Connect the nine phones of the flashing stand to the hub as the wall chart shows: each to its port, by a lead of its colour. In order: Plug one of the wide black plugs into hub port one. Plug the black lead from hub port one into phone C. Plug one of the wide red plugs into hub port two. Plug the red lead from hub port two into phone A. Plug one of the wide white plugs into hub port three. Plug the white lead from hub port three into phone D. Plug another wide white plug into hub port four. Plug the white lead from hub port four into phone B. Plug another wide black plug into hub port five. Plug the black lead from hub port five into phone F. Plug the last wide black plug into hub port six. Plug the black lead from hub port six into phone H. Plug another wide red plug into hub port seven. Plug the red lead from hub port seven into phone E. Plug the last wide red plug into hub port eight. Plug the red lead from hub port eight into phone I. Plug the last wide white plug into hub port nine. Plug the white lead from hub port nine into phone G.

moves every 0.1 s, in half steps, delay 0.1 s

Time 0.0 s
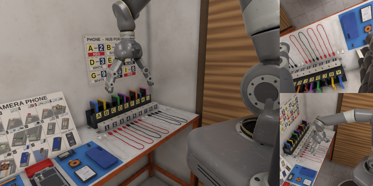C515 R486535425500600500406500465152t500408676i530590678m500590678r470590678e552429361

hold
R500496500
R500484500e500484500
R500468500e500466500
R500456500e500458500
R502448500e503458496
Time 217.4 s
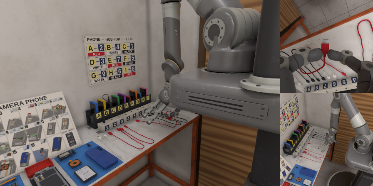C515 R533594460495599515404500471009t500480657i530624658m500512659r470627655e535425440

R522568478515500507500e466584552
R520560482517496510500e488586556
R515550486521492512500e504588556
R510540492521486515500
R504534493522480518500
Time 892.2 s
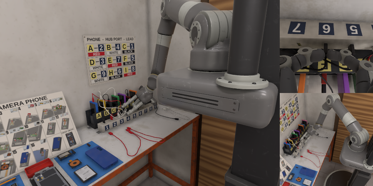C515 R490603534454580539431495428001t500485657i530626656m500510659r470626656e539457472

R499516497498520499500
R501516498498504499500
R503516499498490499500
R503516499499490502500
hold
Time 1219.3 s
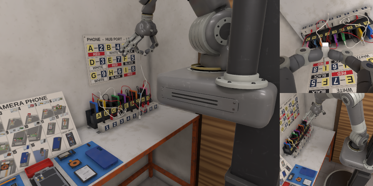C515 R504511496489596527408500462008t500481658i530626655m500513660r470626656e516401388

R517558487498502499500
R520560486497504498500
R523560486497504498500
R525562482496504500500
R531564479494506499500
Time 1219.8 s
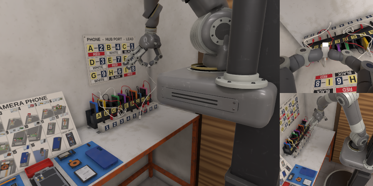C515 R510527492491597524407500464008t500481658i530626655m500513660r470626656e512403394

R540566480494508499500
R544570477494508499500
R548572475494510499500
R549570476494510499500
R544560477494510499500
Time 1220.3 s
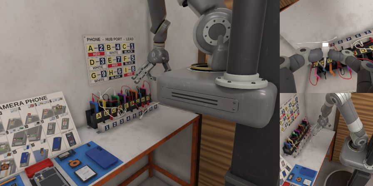C515 R522547486494598519404500473008t500481658i530626655m500513660r470626656e508408405

R537550480495508497500
R527536486497506498500
R515524490
R508512495498502499500
hold
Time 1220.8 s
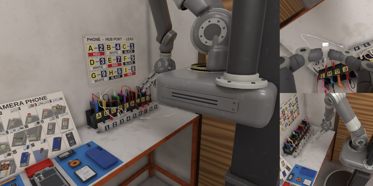C515 R529558482497599515402500478008t500481658i530626655m500513660r470626656e506412415

hold
hold
hold
hold
hold
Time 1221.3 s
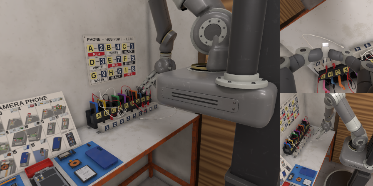C515 R529558482497599515402501479008t500481658i530626655m500513660r470626656e506412415

hold
hold
hold
hold
hold
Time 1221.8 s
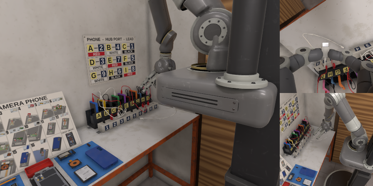C515 R529558482497599515402501479008t500481658i530626655m500513660r470626656e506412415

hold
hold
hold
hold
hold
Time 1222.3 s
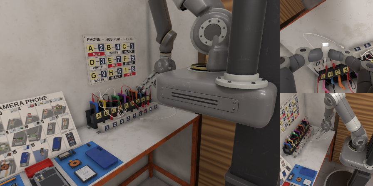C515 R529558482497599515402501479008t500481658i530626655m500513660r470626656e506412415

hold
R505506499e511498509
R512514496500502500500e511500516
R520526494500506500500
R528538491500508500500
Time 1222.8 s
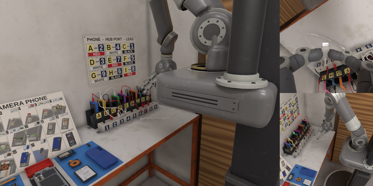C515 R531560481498599515402501480008t500481658i530626655m500513660r470626656e507412417

R538550488500510500500
R544558485502512501500
R545560487503512502500
R541562490504512500500
R537560489506510501500
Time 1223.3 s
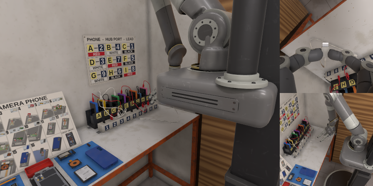C515 R542576478499599517400501491008t500481658i530626655m500513660r470626656e511419433

R533554492508508502500e470564550
R530550497509508501500
R528546500510508499500
R523536500507506500500
R517524499504504500500
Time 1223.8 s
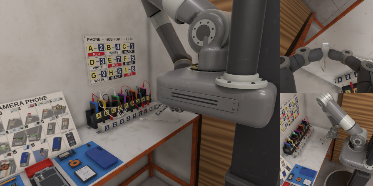C515 R551591477500597523400501499008t500481658i530626655m500513660r470626656e505436447

R507512500504502500500
hold
hold
hold
hold
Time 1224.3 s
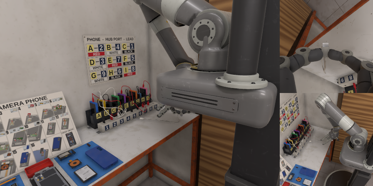C515 R552593477501597525400500500008t500481658i530626655m500513660r470626656e503441449

hold
Re510496503
Re532482510
Re551474512
Re556472512
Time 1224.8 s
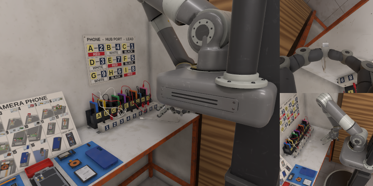C515 R552593477501597526400500500008t500481658i530626655m500513660r470626656e506439450

Re557474511
Re555478510
Re553480509
Re553482509
Re551484508
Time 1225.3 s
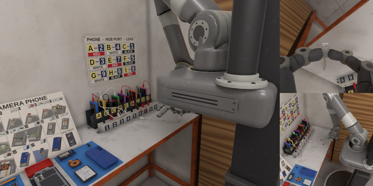C515 R552593477501597526400501500008t500481658i530626655m500513660r470626656e521433453

R500500500e550488507
Re545488506
R500500500499500502500
hold
hold
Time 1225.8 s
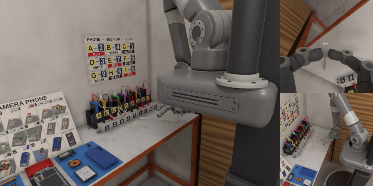C515 R553593477500597525400500501008t500481658i530626655m500513660r470626656e532429455

hold
hold
hold
hold
hold
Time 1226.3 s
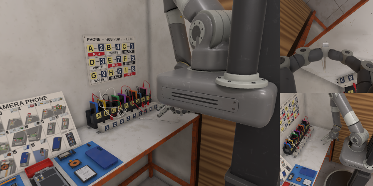C515 R552593477500597525400500500008t500481658i530626655m500513660r470626656e532429455

hold
hold
hold
Re507498500
Re518496501
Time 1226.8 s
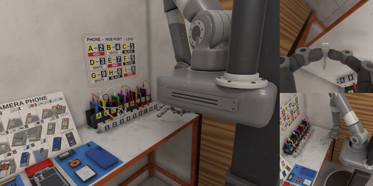C515 R552593477500597525400500500008t500481658i530626655m500513660r470626656e532429455

Re522496502
R501500498e520498502
R503508495500502500500e510506506
R504518493503502499500e498520515
R507532488503502499500
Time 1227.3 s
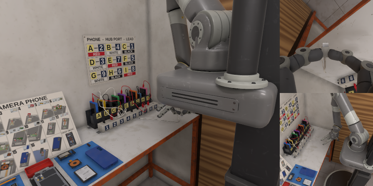C515 R553594476500597525400500501008t500481658i530626655m500513660r470626656e537429456

R510544483504502500500
R513552482508500502500
R513554482510496503500
R511546486510488506500
R506538490514480508500
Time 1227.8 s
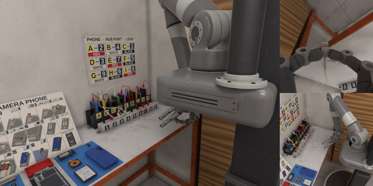C515 R556607472498595531400498500008t500481658i530626655m500513660r470626656e535445466

R504532493514476511500
R503526495516472512500
R504524498519470511500
R502526497519472511500
R502526497521472512500
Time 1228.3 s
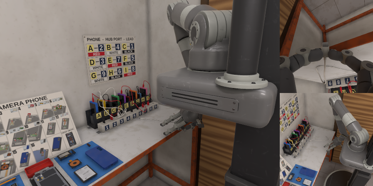C515 R556615471480588542404491474008t500481658i530626655m500513660r470626656e547462475

R502524497522472511500
R502526497522474511500
R502526497523474509500
R504526498524474510500
R504526498524476510500
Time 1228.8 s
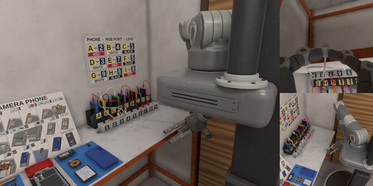C515 R556622470460576551415490448008t500481658i530626655m500513660r470626656e562482478

R502530497524478507500
R499536497522482506500
R497546501516486505500
R498554503510490503500
R494562506506496501500
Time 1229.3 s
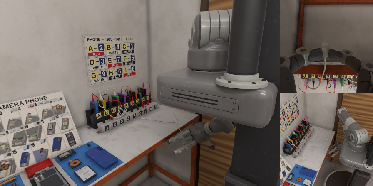C515 R556633470445562556427497432008t500481658i530626655m500513660r470626656e574502476

R493570508
R493574508
R493572508
R492564505
R492552505
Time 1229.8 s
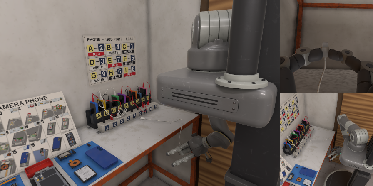C515 R554652472444561557427498431008t500481658i530626655m500513660r470626656e575520472

R495536504
R499524502
R500512500
hold
hold
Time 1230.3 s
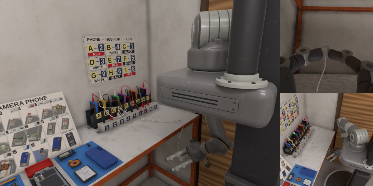C515 R553660473445561557427498431008t500481658i530626655m500513660r470626656e574528470

hold
hold
hold
R500506500
R500518500e500520500
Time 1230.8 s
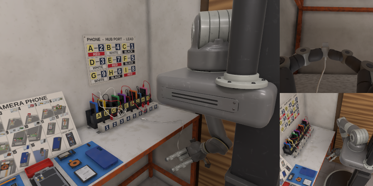C515 R553660473445561557427498431008t500481658i530626655m500513660r470626656e574527470

R500532500e500534500
R500536500e500538500
R500530500e502530501
R500516500e502516501
Re500504500
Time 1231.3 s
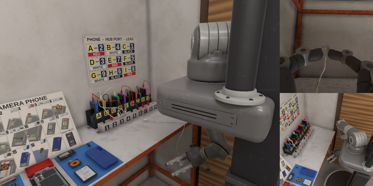C515 R553668473445561557427498432008t500481658i530626655m500513660r470626656e574535470

hold
hold
hold
hold
hold
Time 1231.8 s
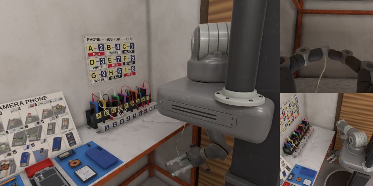C515 R553668473445561557427498432008t500481658i530626655m500513660r470626656e574536470

hold
hold
hold
hold
hold
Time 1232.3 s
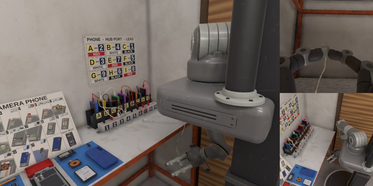C515 R553668473445561557427498432008t500481658i530626655m500513660r470626656e574536470

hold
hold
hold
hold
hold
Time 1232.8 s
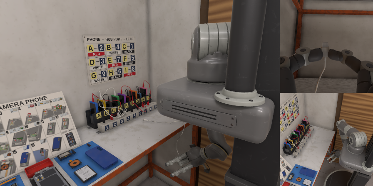C515 R553668473445561557427498432008t500481658i530626655m500513660r470626656e574536470

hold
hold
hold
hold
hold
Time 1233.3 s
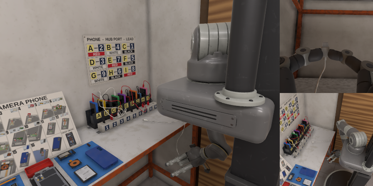C515 R553668473445561557427498432008t500481658i530626655m500513660r470626656e574536470

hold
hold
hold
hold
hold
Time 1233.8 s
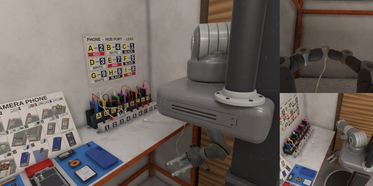C515 R553668473445561557427498432008t500481658i530626655m500513660r470626656e574536470

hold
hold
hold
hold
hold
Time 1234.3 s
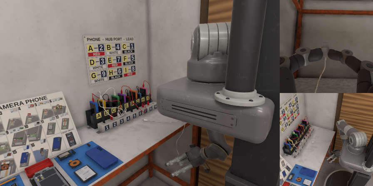C515 R553668473445561557427498432008t500481658i530626655m500513660r470626656e574536470

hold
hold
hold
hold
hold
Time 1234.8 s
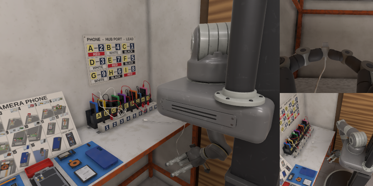C515 R553668473445561557427498432008t500481658i530626655m500513660r470626656e574536470

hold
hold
R508500507
R517502515
R525506524
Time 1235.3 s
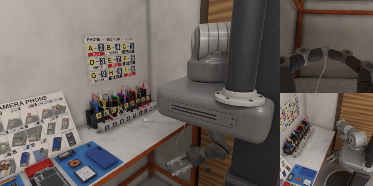C515 R554668474445561557427498432008t500481658i530626655m500513660r470626656e574535470

R529508529
R532506533
R533506531
R527506525
R517504518
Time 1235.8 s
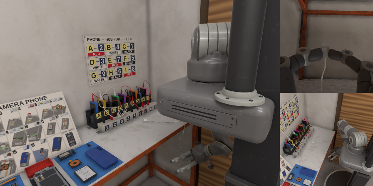C515 R563670483445561557427498431008t500481658i530626655m500513660r470626656e576536469

R509502508
hold
hold
hold
hold
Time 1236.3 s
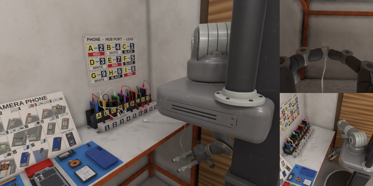C515 R564671484445561557427498431008t500481658i530626655m500513660r470626656e577536469

Rt500510494m500484491
Rt500503498m500494497
Rt500499500m500501500
Rt500498500m500502500
Rt500496500m500504500
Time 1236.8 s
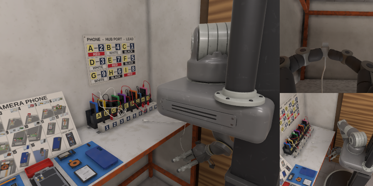C515 R564671484445561557427498432009t500481657i530626655m500513660r470626656e576536469

Rt500493500m500508500
Rt500489500i500499501m500513500
Rt500492501r500499501
hold
hold
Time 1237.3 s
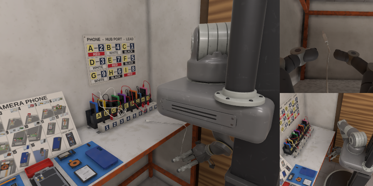C515 R564671484445561557427498432031t500471658i530625656m500526660r470625656e576536469

hold
hold
hold
Rt500501500
hold
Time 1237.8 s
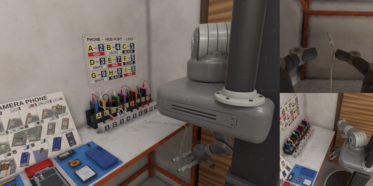C515 R564671484445561557427498432034t500470658i530625656m500527660r470625657e576536469

hold
hold
hold
hold
hold
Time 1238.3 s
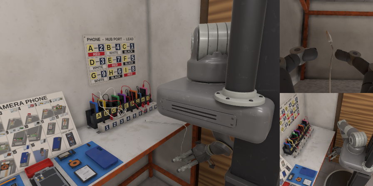C515 R564671484445561557427498432033t500471658i530625656m500527660r470625657e576536469

hold
hold
hold
hold
hold
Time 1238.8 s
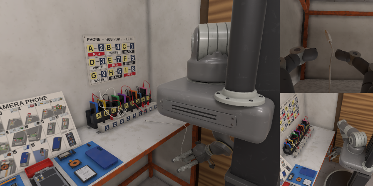C515 R564671484445561557427498432033t500471658i530625656m500527660r470625657e576536469

hold
hold
hold
hold
R506500494t500503500m500497500
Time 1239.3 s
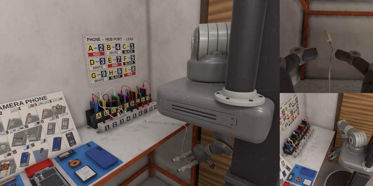C515 R564671484445561557427498432033t500471658i530625656m500527660r470625657e576536469

R511500490t500503499i500498502m500495498r500498502
R509498485497506498500t500503500i500500501m500497500r500500501
R505496484493514496500t500503499i500498502m500495498r500498502
R498496487491522492500t500501500i500500499m500500501r500501499
R496496491489528491500
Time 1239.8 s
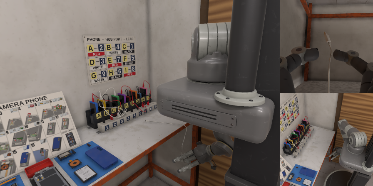C515 R566670481451565558422497437025t500474658i530624658m500523659r470623658e577535469

R492496490487530490500i500504496m500502501
R491496492490528489500i500505496r500503497
R492496493492522493500
R496496495494516494500
R497498498497508498500i500501499
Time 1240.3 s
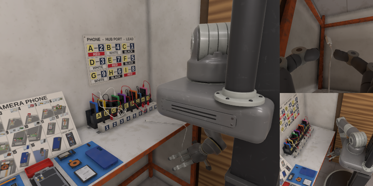C515 R565669479471573562409499459026t500474658i530624657m500524660r470622659e573528473

Rr500504496
R500500500500500500500
hold
R500500500
Re514500497
Re529496494
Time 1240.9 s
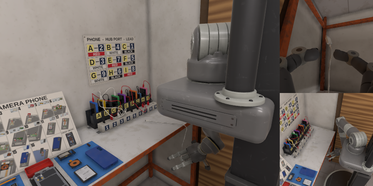C515 R565670478473574561408500460026t500474658i530625657m500524660r470622659e572527473

Re537494492
Re535494493
R502500501501494498500
R504500500501488494500
R504498500503480490500
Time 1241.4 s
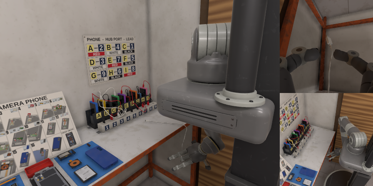C515 R565670479473574561409501458026t500474658i530625657m500524660r470622659e579526472

R507498500506472490500
R509500501507470488500
R509500501507470488500
R507500504507468488500
R504502505508468486500
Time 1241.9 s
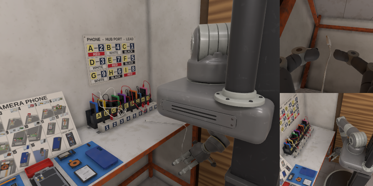C515 R567669479465574557425514435026t500474658i530625657m500524660r470622659e574527473

R498508508508470486500
R492514509505470487500
R487518511505470487500
R485520514507470485500
R484518516508470486500e466514498
